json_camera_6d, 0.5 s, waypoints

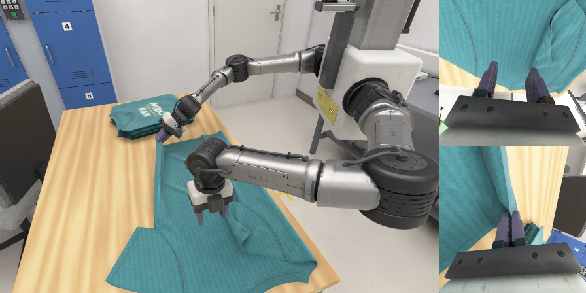R -238 -32 1006, -69 70 18, -63 -46 -63, 4. L -23 167 629, -1 81 58, 93 -20 29, 49. Base. Camera 622, 0 -81 -58
{"right": {"position": [-0.238, -0.032, 1.006], "rotation": [0.354, 0.545, -0.760, -0.627, -0.464, -0.626], "gripper": 0.004}, "left": {"position": [-0.023, 0.167, 0.629], "rotation": [-0.357, -0.546, 0.758, 0.934, -0.203, 0.294], "gripper": 0.049}, "base": [0.000, 0.000, 0.000]}

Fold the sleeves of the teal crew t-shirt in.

{"right": {"position": [-0.238, 0.003, 0.956], "rotation": [0.360, 0.544, -0.758, -0.623, -0.464, -0.629], "gripper": 0.000}, "left": {"position": [0.015, 0.190, 0.596], "rotation": [-0.365, -0.544, 0.755, 0.931, -0.207, 0.300], "gripper": 0.049}, "base": [-0.002, 0.005, -0.087]}
